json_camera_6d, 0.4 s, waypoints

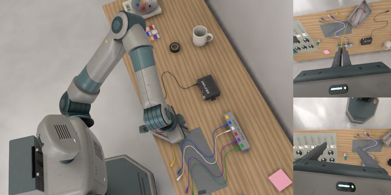R 217 441 1118, 12 42 90, -18 -88 44, 128. L 150 129 1172, 45 26 85, -34 -83 44, 6. Camera 1512, -12 -42 -90
{"right": {"position": [0.217, 0.441, 1.118], "rotation": [-0.976, 0.215, 0.024, -0.183, -0.880, 0.439], "gripper": 0.128}, "left": {"position": [0.150, 0.129, 1.172], "rotation": [-0.824, 0.488, 0.288, -0.339, -0.832, 0.439], "gripper": 0.006}}

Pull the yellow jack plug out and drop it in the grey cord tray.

{"right": {"position": [0.218, 0.440, 1.119], "rotation": [-0.976, 0.215, 0.026, -0.182, -0.880, 0.439], "gripper": 0.128}, "left": {"position": [0.127, 0.130, 1.130], "rotation": [-0.805, 0.498, 0.324, -0.339, -0.833, 0.438], "gripper": 0.000}}
